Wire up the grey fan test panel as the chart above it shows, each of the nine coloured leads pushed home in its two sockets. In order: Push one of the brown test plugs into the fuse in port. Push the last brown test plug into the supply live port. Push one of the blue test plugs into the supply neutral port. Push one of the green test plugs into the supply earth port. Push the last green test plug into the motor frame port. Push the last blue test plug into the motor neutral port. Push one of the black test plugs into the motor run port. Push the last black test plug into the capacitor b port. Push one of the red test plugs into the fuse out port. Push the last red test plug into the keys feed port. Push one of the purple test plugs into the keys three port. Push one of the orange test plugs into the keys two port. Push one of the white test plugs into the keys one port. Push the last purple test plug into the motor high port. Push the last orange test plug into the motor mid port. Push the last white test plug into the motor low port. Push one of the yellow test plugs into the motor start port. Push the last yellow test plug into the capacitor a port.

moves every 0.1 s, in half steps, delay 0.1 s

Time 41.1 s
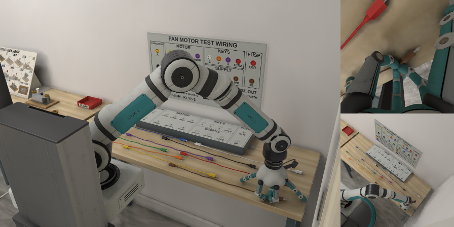C527 R580701467500600500449500414000t500494633i609465632m505503633r494505633l391465632e503572457

R497494501i494502505l506502505
R496480502t500518483i494502505l506502505
R494462501i494502505l506502504
R492446502i494502504l506502504
R488434504i493502504l507502504
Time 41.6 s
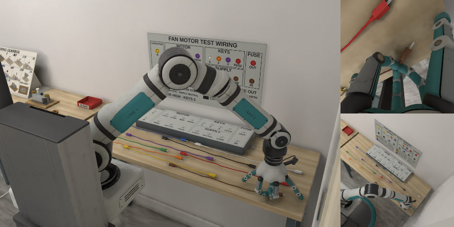C527 R580694467500600501449501414000t500495633i601467639m505503633r494505633l400468639e500569457

R489446505l507502504
R493472503i494502503l507502504
Ri494502503l507502503
Ri494502503
hold
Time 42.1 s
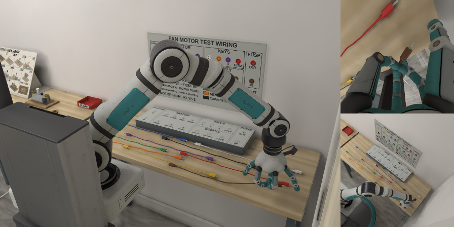C527 R578687468500600501449500414000t500495633i591470644m505503633r494505633l410471644e496565457

Rl501500501
Ri494502502l493498496
Ri492503503l486496492
Ri484505506l486496491
Ri484505505l487496491
Ri483505504l489496491
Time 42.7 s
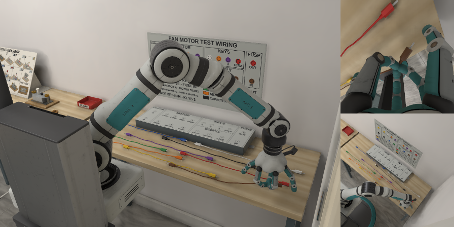C527 R578687468500600501449500414000t500495633i578475649m505503633r494505633l398467637e496565457

Ri483505503
Ri483505502
Ri485505501
Ri486505501
Ri488504501
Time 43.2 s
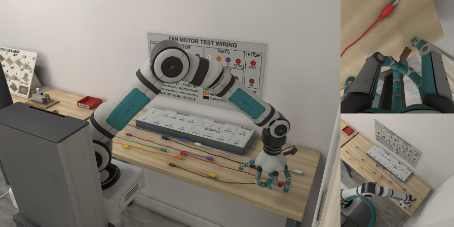C527 R578687468500600501449500414000t500495633i552483653m505503633r494505633l389464630e496565457

Ri488504500
Ri488504500
Ri487504499
Ri487504498
Ri487504498
